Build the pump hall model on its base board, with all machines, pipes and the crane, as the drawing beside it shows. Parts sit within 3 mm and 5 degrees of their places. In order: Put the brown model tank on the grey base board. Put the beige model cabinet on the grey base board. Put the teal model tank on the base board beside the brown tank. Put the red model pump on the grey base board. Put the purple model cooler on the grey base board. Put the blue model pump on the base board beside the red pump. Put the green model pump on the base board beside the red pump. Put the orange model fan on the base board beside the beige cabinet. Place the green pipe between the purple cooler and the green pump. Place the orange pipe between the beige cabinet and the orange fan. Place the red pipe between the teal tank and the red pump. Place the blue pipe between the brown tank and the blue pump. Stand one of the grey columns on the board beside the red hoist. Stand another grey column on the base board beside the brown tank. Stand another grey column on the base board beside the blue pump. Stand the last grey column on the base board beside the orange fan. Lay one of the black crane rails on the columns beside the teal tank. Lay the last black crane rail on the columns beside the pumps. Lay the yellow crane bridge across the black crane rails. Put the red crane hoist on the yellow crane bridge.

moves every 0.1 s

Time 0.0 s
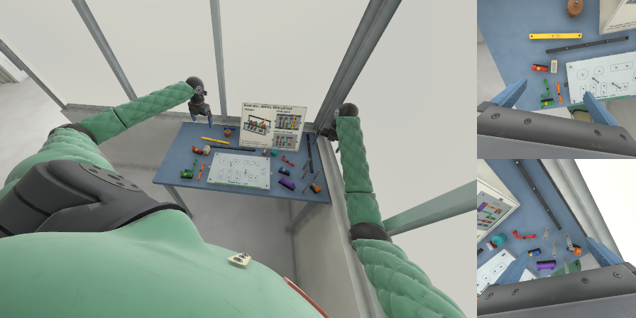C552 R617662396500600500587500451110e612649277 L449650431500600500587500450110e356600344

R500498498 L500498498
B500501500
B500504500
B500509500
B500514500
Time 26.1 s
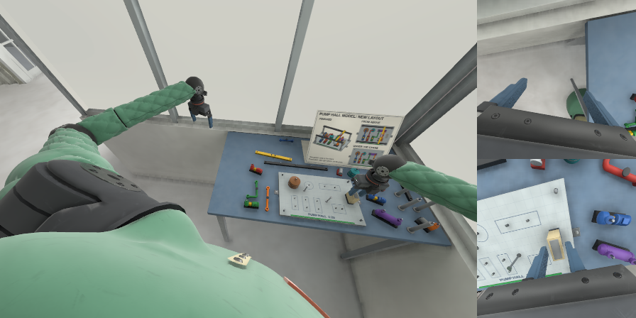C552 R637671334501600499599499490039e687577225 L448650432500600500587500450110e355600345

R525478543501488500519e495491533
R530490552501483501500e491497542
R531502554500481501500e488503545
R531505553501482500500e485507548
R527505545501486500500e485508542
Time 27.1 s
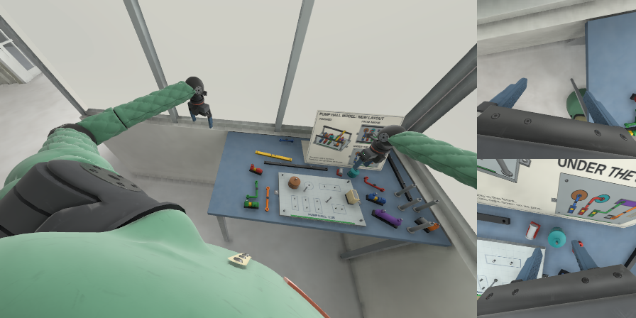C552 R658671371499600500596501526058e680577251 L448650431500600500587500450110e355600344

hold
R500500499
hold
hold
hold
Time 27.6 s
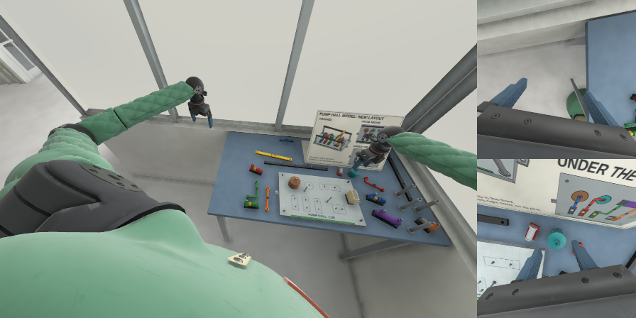C552 R658671371500600500596500526058e679578251 L448650432500600500587500450110e355600345

R500510498
R500522498
R500531498
R500531499e491516512
R501523498
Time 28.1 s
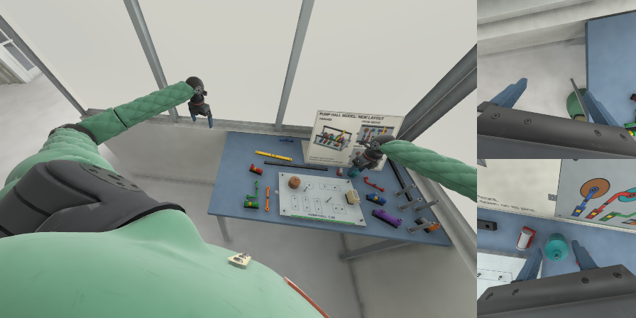C552 R658684371500600500596500526058e677583253 L448650432500600500587500450110e355600345

R500513498
R500505498
R500503499500500500475
hold
R500500499
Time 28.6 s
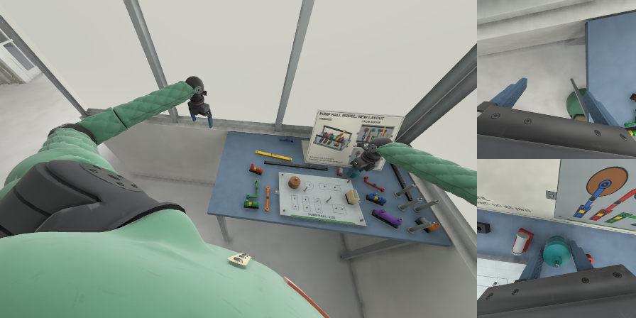C552 R658687371500600500596500526043e677585254 L448650432500600500587500450110e355600345

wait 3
R500498499
R500493499
R499486498
R494474497500501500500
R485465494500502500500
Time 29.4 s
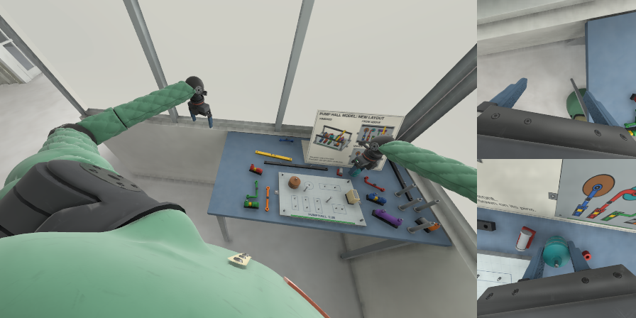C552 R657682370500600500597500526043e677582252 L448650431500600500587500450110e355599344

R468466490500505500500e502488502
R453477485500508500500e500493504
R443489483500510500500e497500507
R441496482500511501500e495507509
R440500482499512501500e493511511
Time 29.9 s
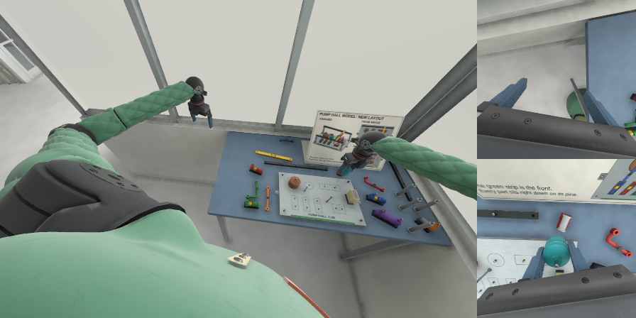C552 R633672364500600501599500512043e679579251 L448650432500600500587500450110e355600345

R441501482499513501500e492510514
R441501482500512500500
R441502481500511500500
R445504482500509500500
R450505485500507501500
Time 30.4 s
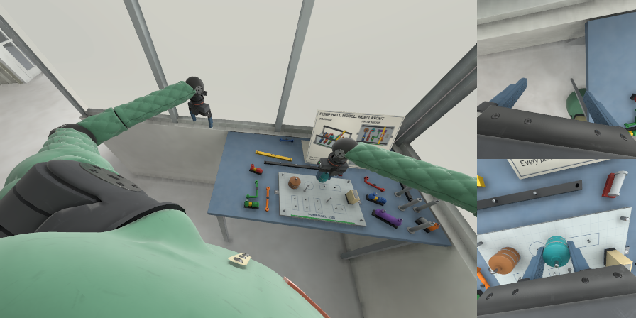C552 R603674355501600500600499491043e676584256 L448650432500600500587500450110e355600345

R464508489500504501500
R478510493
R490509495e494505509
R497508497
R500505499
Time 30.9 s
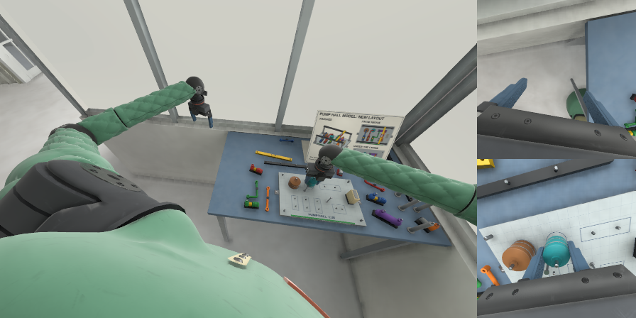C552 R592679351500600500599500488043e673588260 L448650432500600500587500450110e356600345

R500504499
hold
hold
R501498499
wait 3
R500499498
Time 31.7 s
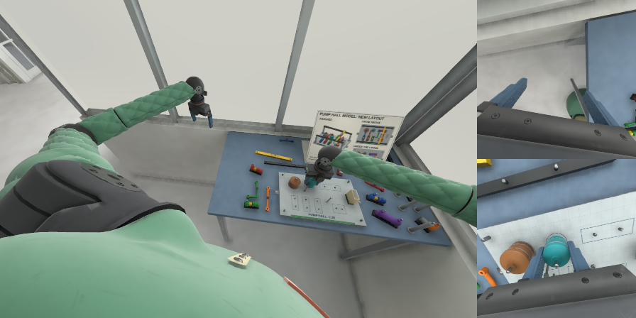C552 R592680352500600500599500488043e673589260 L448650432500600500587500450110e356600345

R500500498
R501501498
R501502499
R500503499
R500503499
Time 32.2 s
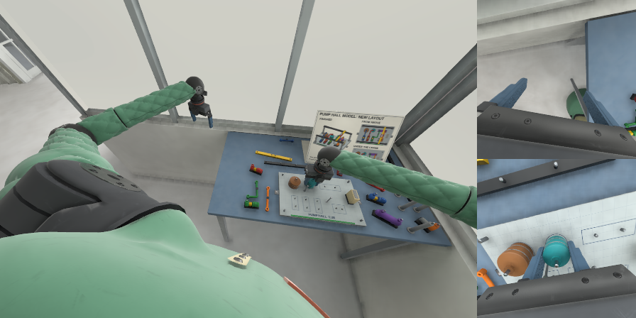C552 R592682351500600500599500488043e672590260 L448650432500600500587500450110e356600345

R500502499
R500502499
R500502499
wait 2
R500498499
hold
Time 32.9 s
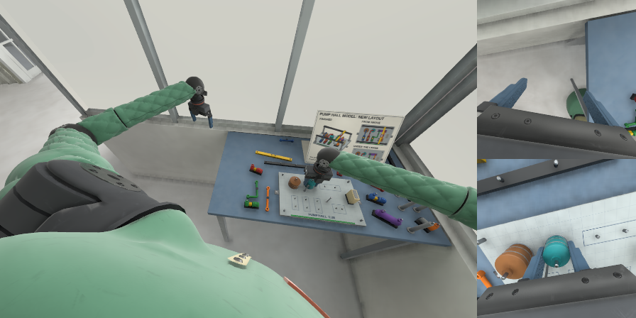C552 R593683352500600500599500488043e672591260 L448650432500600500587500450110e356600345

hold
hold
R500499498500500500514
R501499498500500500511
hold
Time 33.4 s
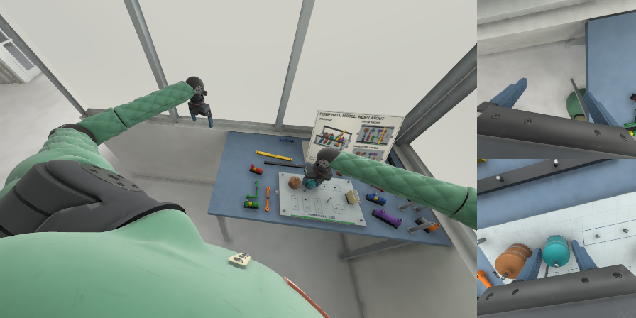C552 R593683351500600500599500488057e672591260 L448650432500600500587500450110e356600345

hold
R500498499
R500491499
R499481499
R494465501501498500500
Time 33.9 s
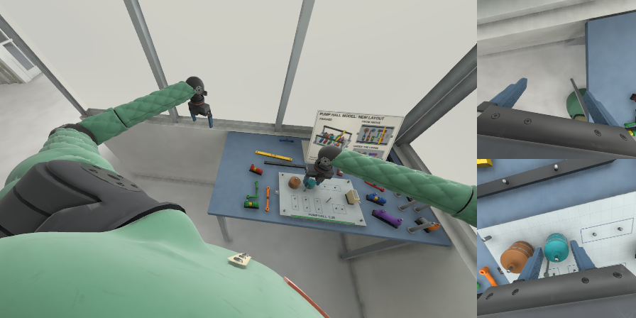C552 R592678352500600500599500488054e673589260 L448650432500600500587500450110e356600345

R485452504501494500503e498480515
R470455509500486500500e490481529
R455468515500478499493e479488543
R446487518500471499500e471496550
R446498519500468500486e466501550
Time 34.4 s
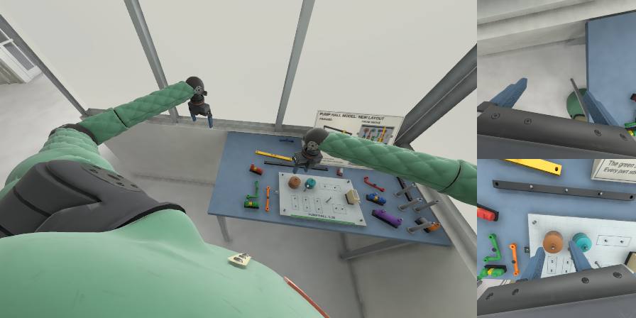C552 R572663359501600501597499523042e667581274 L448650432500600500587500450110e356600345

R448504518500466500500e465501547
R448505517500465500500
R447505517500465500500
R447505518500466500500
R447505518500469500500e456503541
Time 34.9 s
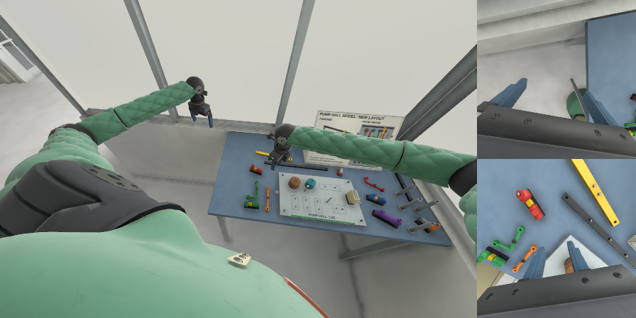C552 R545666368501600500566500575041e648582296 L449650431500600500587500450110e356600344

R446506518500471500500e453503540
R455505515501480500500e460504531
R465504511501488501500
R478504507
R488504503
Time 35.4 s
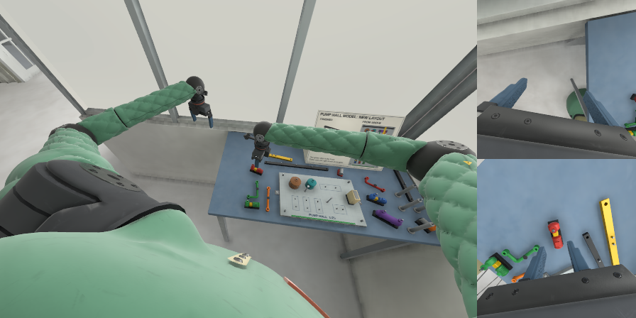C552 R527670374500600500544500590041e632583309 L449650431500600500587500450110e357600344

R496504501
R499503499
R500502499
hold
hold
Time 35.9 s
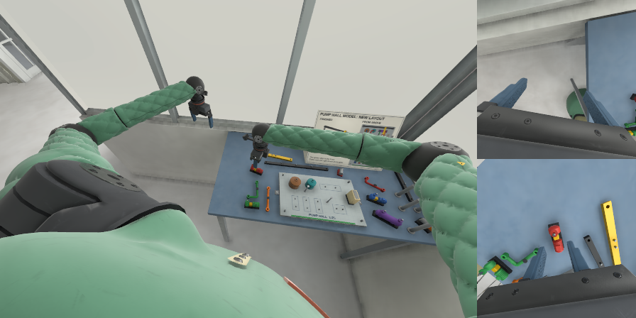C552 R525671375500600500544500590041e630585310 L449650431500600500587500450110e357600344

hold
R501498498
hold
R501498498
R501498498
R501498498
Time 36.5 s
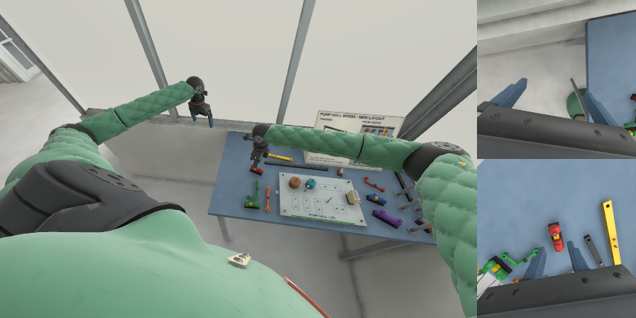C552 R526671375500600500544500590041e630585310 L449650431500600500587500450110e356600344

hold
hold
R501511499500499499500
R501524499
R501533498
R501534499e489520500
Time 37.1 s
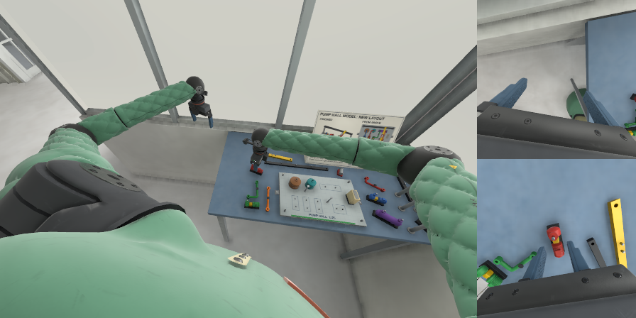C552 R526680375501600500543500590041e629590309 L449650431500600500587500450110e357600344

R500527498
R500515499
R500507499
R500503499500500500475
hold
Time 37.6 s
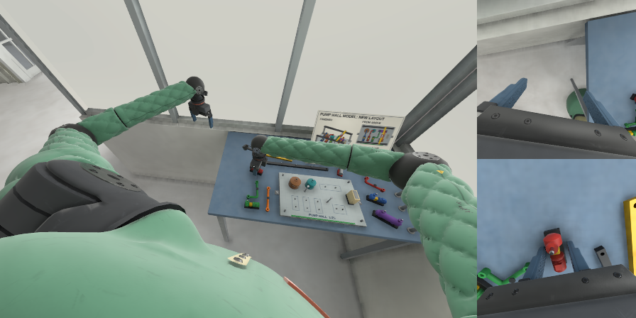C552 R526689375501600500543500590038e627594309 L449650431500600500587500450110e357600344

hold
hold
R501498499
R501492498
R501483498
R505468494500502501500
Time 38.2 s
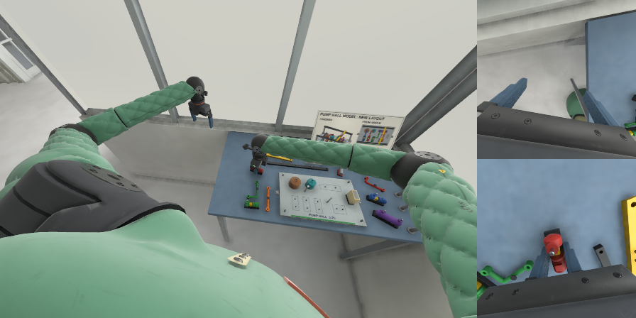C552 R526686375501600500543500590027e627593309 L449650431500600500587500450110e357600344

R512457488500506501500e517480496
R526459477500514500500
R537467467500521500500
R544479461500527500500
R545487460499531500500e539498464
